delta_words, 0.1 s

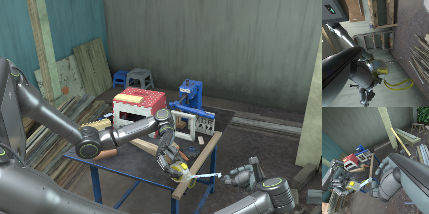R 203 693 860, -70 47 53, 65 12 75, 12, tips 20 35 129, 21 77 130, 8 52 88, -12 47 77, -25 46 69. L 59 758 975, 64 46 -62, 64 14 76, 32, tips 17 -31 148, 28 -81 149, 8 -81 149, -11 -48 71, -26 -49 61. Camera 1796, -1 45 89, 100 2 0

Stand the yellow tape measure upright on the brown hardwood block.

R right 30 up 20 near 22 tipaway 0 close 1t500500500i500500500m500500500r500501501l500500501 L left 10 down 4 away 13 tipaway 1 ccw 4 tipleft 4 close 15t503462486i498519495m499518493r500499497l500500500
